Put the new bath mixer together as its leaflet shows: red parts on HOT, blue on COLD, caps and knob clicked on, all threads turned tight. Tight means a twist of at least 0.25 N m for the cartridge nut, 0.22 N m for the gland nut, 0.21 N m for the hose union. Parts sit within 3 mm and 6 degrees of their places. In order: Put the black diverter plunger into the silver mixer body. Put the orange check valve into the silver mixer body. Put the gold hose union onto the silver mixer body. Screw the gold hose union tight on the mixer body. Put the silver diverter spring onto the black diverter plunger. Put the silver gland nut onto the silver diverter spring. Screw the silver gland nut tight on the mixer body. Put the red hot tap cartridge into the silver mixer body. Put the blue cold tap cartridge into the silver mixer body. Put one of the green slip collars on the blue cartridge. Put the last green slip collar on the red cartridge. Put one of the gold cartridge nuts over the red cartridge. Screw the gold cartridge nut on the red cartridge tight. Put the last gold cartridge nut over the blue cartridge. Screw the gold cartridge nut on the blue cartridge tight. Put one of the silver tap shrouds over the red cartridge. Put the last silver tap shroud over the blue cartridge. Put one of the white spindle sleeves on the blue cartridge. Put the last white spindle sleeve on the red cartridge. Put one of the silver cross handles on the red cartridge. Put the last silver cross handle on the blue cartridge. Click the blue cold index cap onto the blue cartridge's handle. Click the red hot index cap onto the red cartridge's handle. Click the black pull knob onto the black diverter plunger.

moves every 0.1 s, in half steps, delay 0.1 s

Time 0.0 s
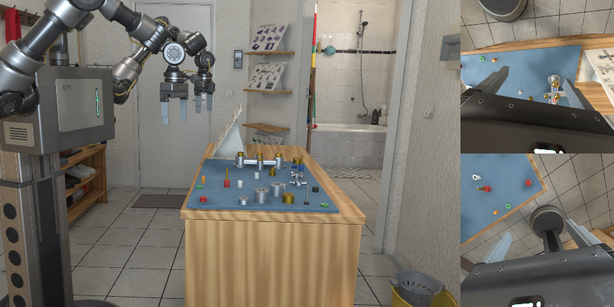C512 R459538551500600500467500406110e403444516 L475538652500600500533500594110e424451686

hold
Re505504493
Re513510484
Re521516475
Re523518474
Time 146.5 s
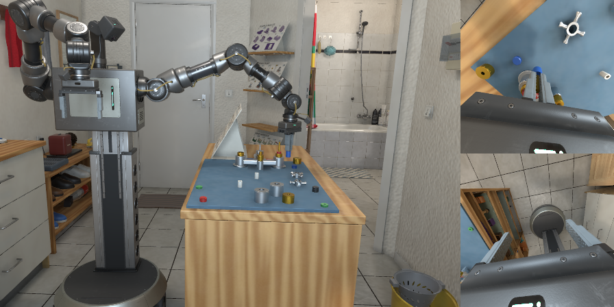C512 R376538567500600500400500497110e321448600 L569579657500600500426500433007e510479667

L386462516
L384472523
L385480527
L386486532
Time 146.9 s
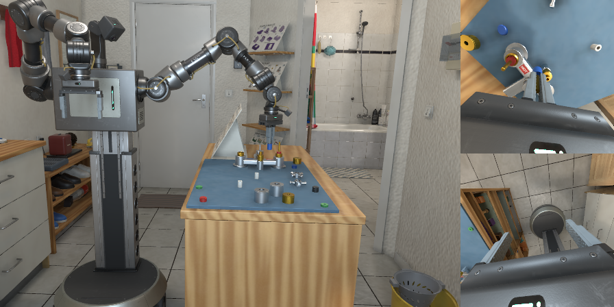C512 R377538567500600500400500496110e321448600 L547572661500600500426500433007e499461675

L389490534
L398492537
L410496536
L430504532
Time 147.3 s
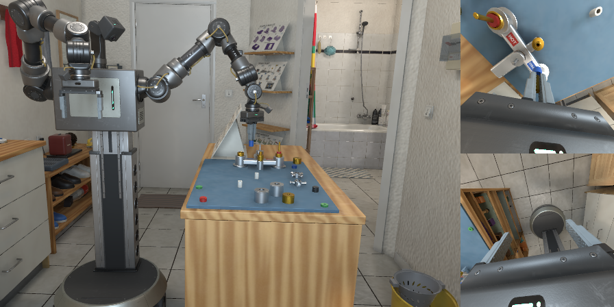C512 R377538567500600500400500496110e321448600 L527570668500600500426500433007e490451683

L449514524
L469520516
L483522507
L492516502
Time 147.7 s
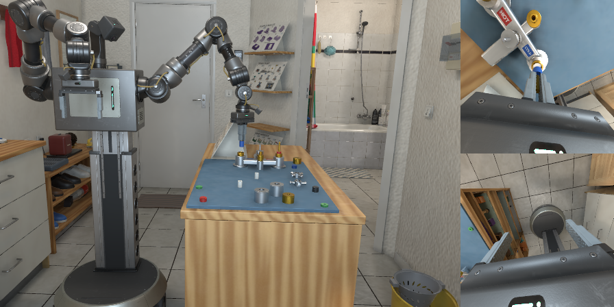C512 R376538567500600500400500496110e321448600 L518573672500600500426500433007e486449688

L498512501
hold
L500504500
hold
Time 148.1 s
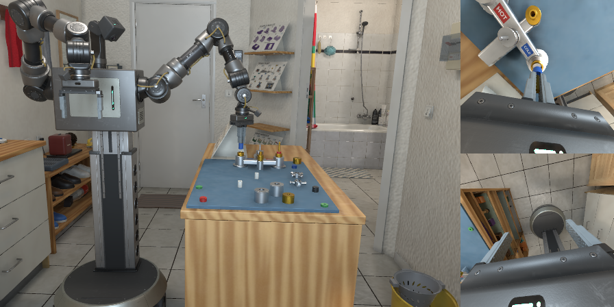C512 R377538567500600500400500496110e321448600 L518575673499600500426500433007e488451688

hold
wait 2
L498502501
L499506502
L498510501
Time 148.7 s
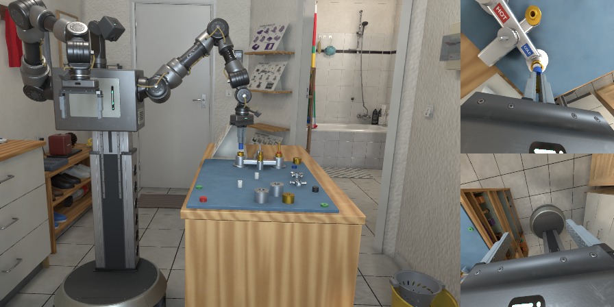C512 R377538567500600500400500496110e321448600 L518575673500600500426500433007e488451688

L500512500
L500512500
L500512500
L498512501
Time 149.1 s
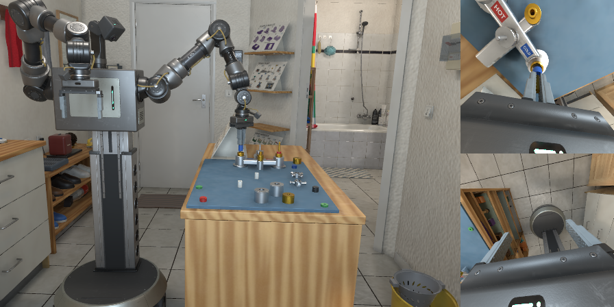C512 R377538567500600500400500496110e321448600 L518577673499600500426500433007e489453688

L498512501
L498512501
L500512500
L500512500
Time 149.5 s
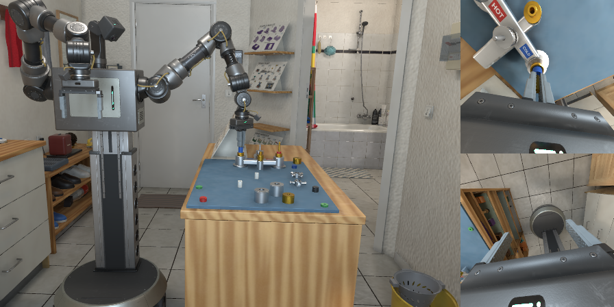C512 R377538567500600500400500496110e321448600 L517580673500600500426500433007e491454688

L500512500
L500512500
L498514501
L498514501
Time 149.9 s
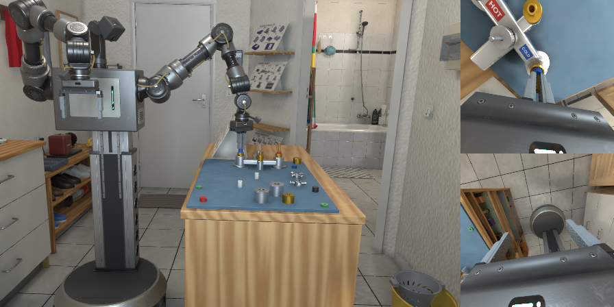C512 R377538567500600500400500496110e321448600 L518582673499600500426500433007e493456688

L500510500
hold
hold
hold
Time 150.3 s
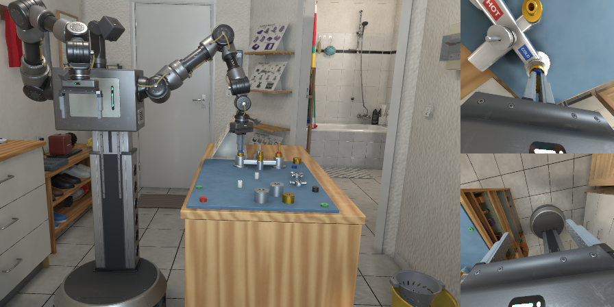C512 R376538567500600500400500496110e321448600 L517584673500600500426500433007e494457688

L500500500
hold
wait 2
L500500500500500500511
hold
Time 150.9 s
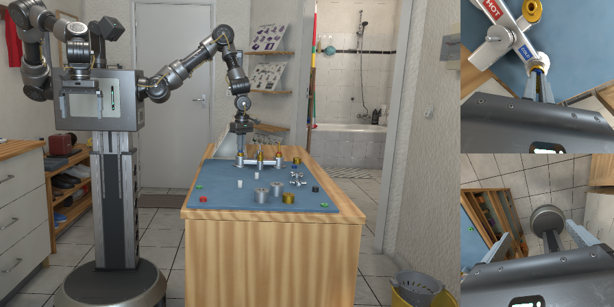C512 R377538567500600500400500496110e321448600 L517584673499600500426500433007e494457688

hold
hold
hold
L500490500
L500476500
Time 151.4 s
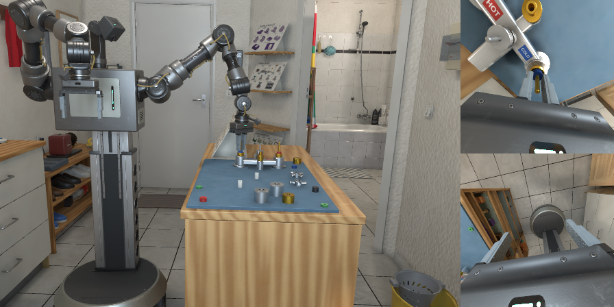C512 R377538567500600500400500496110e321448600 L518584673499600500426500433018e494457688

L498452501
L498432499500500500527
L489428476
L476442447
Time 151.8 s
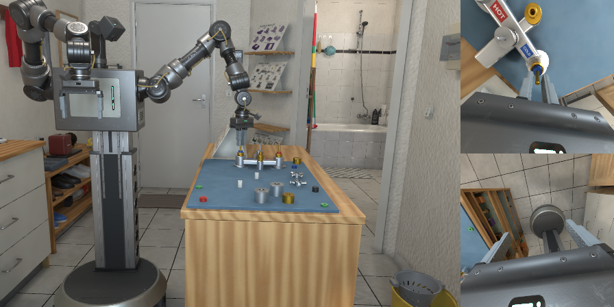C512 R377538567500600500400500496110e321448600 L518577673499600500426500433022e489452688

L462474415
L457504400
L454524391
L454528391498500501500
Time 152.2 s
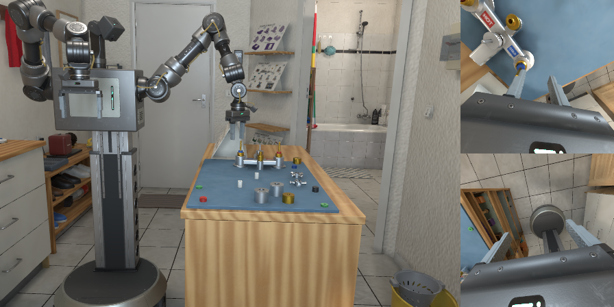C512 R376538567500600500400500497110e321448600 L512570659500600501426500433045e485447681

L450528390e531520424
L450528392e529522416
L450528390
L452528389
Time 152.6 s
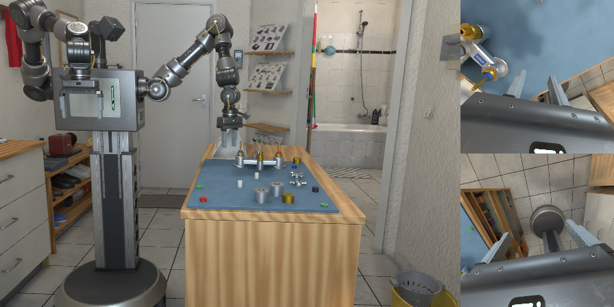C512 R377538567500600500400500496110e321448600 L503575639500600500426500433045e491450667

L452528389
L452530389e510532397
L450530390e509538399
L449528388e509544407
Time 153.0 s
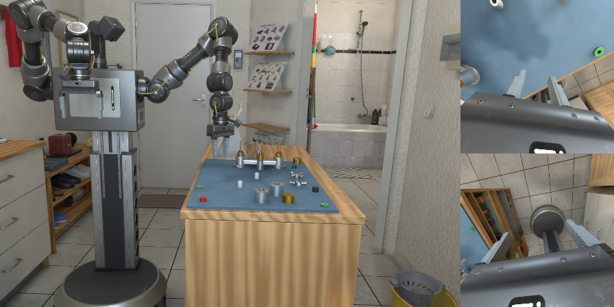C512 R377538567500600500400500496110e321448600 L494581618500600500426500433045e494456649

L452526389e502544410
L454526391e491542407
L456526396e488542412
L457526406e490546426
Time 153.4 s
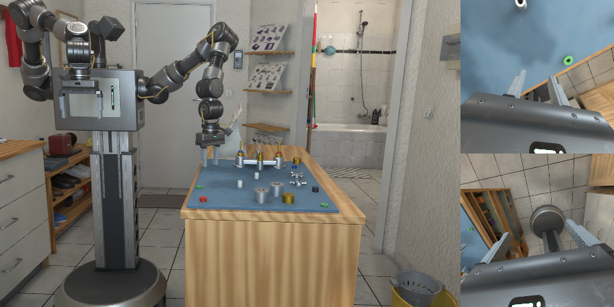C512 R377538567500600500400500496110e321448600 L484586597500600500426500433045e494464630

L465530427e500548444
L477534451e499544454
L488530474e501532470
L496522487
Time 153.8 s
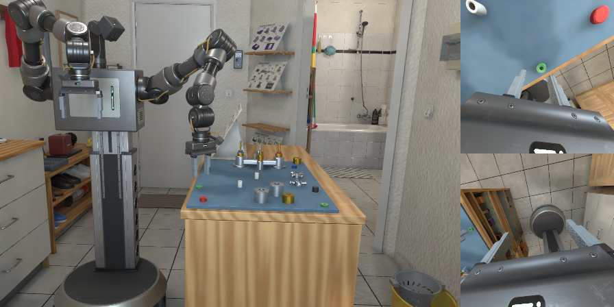C512 R376538567500600500400500496110e321448600 L477592583500600500426500433045e493472618

L499510496
L500504500
hold
hold
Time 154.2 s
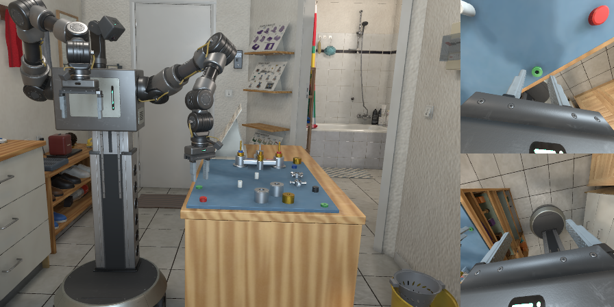C512 R377538567500600500400500496110e321448600 L477595581499600500426500433045e493475615

L500500500
hold
L498504501
L496516501
L496528501
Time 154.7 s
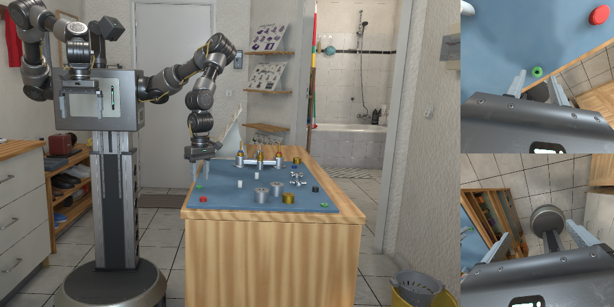C512 R377538567500600500400500496110e321448600 L477595581499600500426499433045e493475615

L498534501
L500530500
L500522500
L498512501
